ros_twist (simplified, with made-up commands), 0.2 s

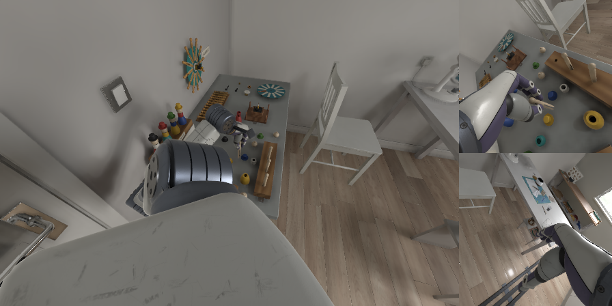R 621 66 1240, 0 0 -100, 100 0 0, 96, tips 15 -12 123, 21 106 124, 4 106 125, -13 107 122, -28 104 102. L 286 541 913, -1 0 -100, -81 -59 1, 4, tips 15 -36 124, 24 -55 125, 7 -55 125, -10 -42 57, -22 -42 51. Base. Head 71 48. Camera 76 74 1434, 22 63 -75, 94 -33 0

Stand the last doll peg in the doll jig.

right_twist: {linear: {x: 0.000, y: 0.000, z: 0.000}, angular: {x: 0.00, y: 0.00, z: 0.00}}
right_gripper: {position: 0.096}
right_thumb: {thumb_x: 0.000, thumb_y: 0.000, thumb_z: 0.000}
right_index: {index_x: 0.000, index_y: 0.000, index_z: 0.000}
right_middle: {middle_x: 0.000, middle_y: 0.000, middle_z: 0.000}
right_ring: {ring_x: 0.000, ring_y: 0.000, ring_z: 0.000}
right_little: {little_x: 0.000, little_y: 0.000, little_z: 0.000}
left_twist: {linear: {x: 0.232, y: 0.028, z: 0.003}, angular: {x: -0.01, y: 0.01, z: 0.07}}
left_gripper: {position: 0.000}
left_thumb: {thumb_x: 0.000, thumb_y: 0.000, thumb_z: 0.000}
left_index: {index_x: 0.000, index_y: 0.000, index_z: 0.000}
left_middle: {middle_x: 0.000, middle_y: 0.000, middle_z: 0.000}
left_ring: {ring_x: 0.000, ring_y: 0.000, ring_z: 0.000}
left_little: {little_x: 0.000, little_y: 0.000, little_z: 0.000}
cmd_vel: {linear: {x: 0.000, y: 0.000}, angular: {z: 0.00}}
head: {pan: 0.00, tilt: 0.00}
